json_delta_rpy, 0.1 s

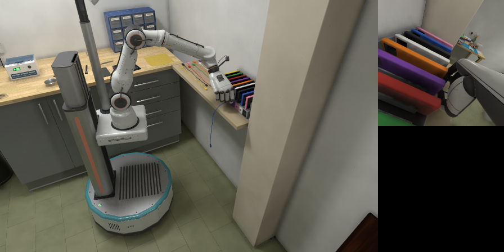R 672 -83 925, 17 2 -98, 22 -97 2, 0, tips 22 52 154, 27 82 158, 9 64 89, -15 61 79, -31 60 73. Base. Camera 232 -1282 1728, 14 78 -61, 98 -18 -1

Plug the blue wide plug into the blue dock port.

{"arm": {"position": {"x": 1.2, "y": 0.9, "z": -1.2}}}
